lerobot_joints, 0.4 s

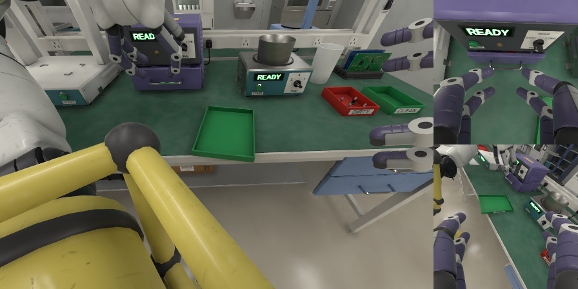R joints 84 21 -36 107 -72 83 -122, 566 56 996, -14 85 -51, 90 32 30, 202, tips 29 -117 235, 29 116 235, -29 116 235, -29 -116 235. L joints 17 108 41 135 -69 115 9, 394 596 943, 31 38 -87, 78 -62 1, 71, tips 29 53 235, 29 -43 235, -29 -42 235, -29 43 235. Torso joints 266. Camera 174 61 1125, 48 53 -70, 75 -67 0
{"right_j1.pos": 83.8, "right_j2.pos": 21.3, "right_j3.pos": -36.1, "right_j4.pos": 106.8, "right_j5.pos": -72.1, "right_j6.pos": 82.5, "right_j7.pos": -122.3, "right_grip.pos": 100, "right_thumb_x.pos": 29.5, "right_thumb_y.pos": -116.6, "right_thumb_z.pos": 234.6, "right_index_x.pos": 29.5, "right_index_y.pos": 116.4, "right_index_z.pos": 234.7, "right_middle_x.pos": -29.5, "right_middle_y.pos": 116.4, "right_middle_z.pos": 234.7, "right_ring_x.pos": -29.5, "right_ring_y.pos": -116.4, "right_ring_z.pos": 234.7, "left_j1.pos": 16.7, "left_j2.pos": 108.0, "left_j3.pos": 40.6, "left_j4.pos": 135.1, "left_j5.pos": -69.4, "left_j6.pos": 115.3, "left_j7.pos": 9.0, "left_grip.pos": 35, "left_thumb_x.pos": 29.5, "left_thumb_y.pos": 53.1, "left_thumb_z.pos": 234.9, "left_index_x.pos": 29.5, "left_index_y.pos": -43.1, "left_index_z.pos": 234.9, "left_middle_x.pos": -29.5, "left_middle_y.pos": -42.3, "left_middle_z.pos": 234.7, "left_ring_x.pos": -29.5, "left_ring_y.pos": 42.6, "left_ring_z.pos": 234.8, "t1.pos": 265.7}

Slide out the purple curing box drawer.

{"right_j1.pos": 83.9, "right_j2.pos": 21.3, "right_j3.pos": -36.1, "right_j4.pos": 106.7, "right_j5.pos": -72.0, "right_j6.pos": 82.6, "right_j7.pos": -122.3, "right_grip.pos": 100, "right_thumb_x.pos": 29.5, "right_thumb_y.pos": -116.6, "right_thumb_z.pos": 234.7, "right_index_x.pos": 29.5, "right_index_y.pos": 116.3, "right_index_z.pos": 234.7, "right_middle_x.pos": -29.5, "right_middle_y.pos": 116.3, "right_middle_z.pos": 234.7, "right_ring_x.pos": -29.5, "right_ring_y.pos": -116.3, "right_ring_z.pos": 234.7, "left_j1.pos": 17.0, "left_j2.pos": 108.6, "left_j3.pos": 39.9, "left_j4.pos": 135.4, "left_j5.pos": -69.7, "left_j6.pos": 115.0, "left_j7.pos": 9.1, "left_grip.pos": 25, "left_thumb_x.pos": 29.5, "left_thumb_y.pos": 40.3, "left_thumb_z.pos": 234.4, "left_index_x.pos": 29.5, "left_index_y.pos": -33.9, "left_index_z.pos": 234.4, "left_middle_x.pos": -29.5, "left_middle_y.pos": -34.1, "left_middle_z.pos": 234.2, "left_ring_x.pos": -29.5, "left_ring_y.pos": 34.4, "left_ring_z.pos": 234.3, "t1.pos": 266.0}
